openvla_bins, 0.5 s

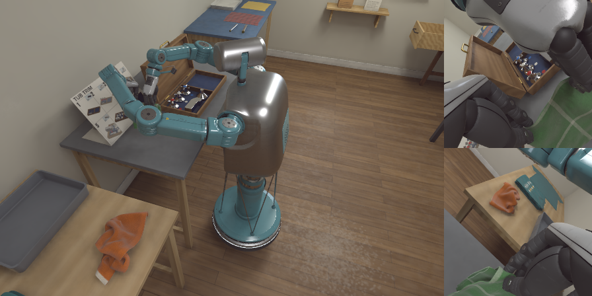R -334 -208 1297, -9 70 71, -32 66 -68, 0, tips 15 36 124, 24 50 125, 6 51 125. L -431 -231 1320, -9 69 71, -32 66 -68, 1, tips 15 -36 125, 24 -49 125, 7 -53 125. Base. Camera 1824, 1 -72 -69

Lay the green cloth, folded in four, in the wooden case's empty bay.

128 128 128 128 128 128 0 128 128 128 128 128 128 128 128 128 128 128 128 128 128 128 0 128 128 128 128 128 128 128 128 128 113 24 125
